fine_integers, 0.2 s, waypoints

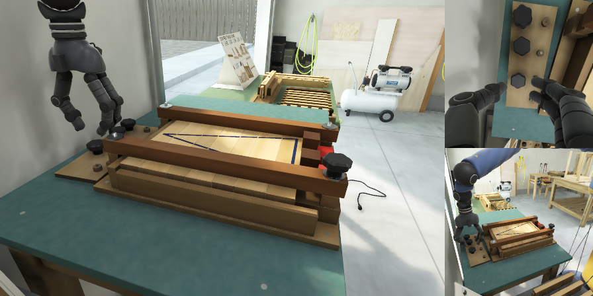R 959 27 86, -1 0 -100, -93 -37 1, 45, tips 0 -34 176, 15 33 178, -15 32 178. Base. Camera 416 316 310, 49 -74 -46, -83 -55 1
95939,2730,8633,25937,-17595,-158,4456,0,-3433,17617,1517,3298,17818,-1517,3248,17801,0,0,0

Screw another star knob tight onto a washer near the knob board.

96079,2846,7491,25973,-17626,4,4530,0,-3374,17610,1517,3326,17813,-1517,3279,17809,-14,1,0
